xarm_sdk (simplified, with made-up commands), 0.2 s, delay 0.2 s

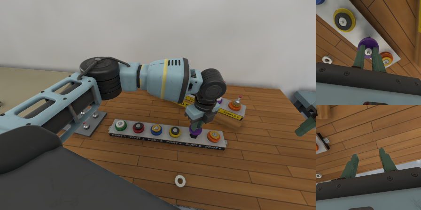R 552 -312 178, 0 -1 -100, 21 -98 1, 51. L 503 15 90, -1 -1 -100, 75 -66 0, 17. Base. Head 24 45. Camera 160 33 520, 65 29 -71, 41 -91 0
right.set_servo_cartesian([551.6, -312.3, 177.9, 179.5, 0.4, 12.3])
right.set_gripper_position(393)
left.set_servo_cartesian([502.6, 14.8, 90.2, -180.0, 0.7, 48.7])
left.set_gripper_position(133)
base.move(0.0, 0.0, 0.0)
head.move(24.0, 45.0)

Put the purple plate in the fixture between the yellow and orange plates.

right.set_servo_cartesian([551.7, -312.4, 177.9, 179.5, 0.4, 12.3])
left.set_servo_cartesian([502.2, 13.6, 58.2, -180.0, 0.7, 47.7])
left.set_gripper_position(3)
base.move(0.0, 0.1, 0.0)
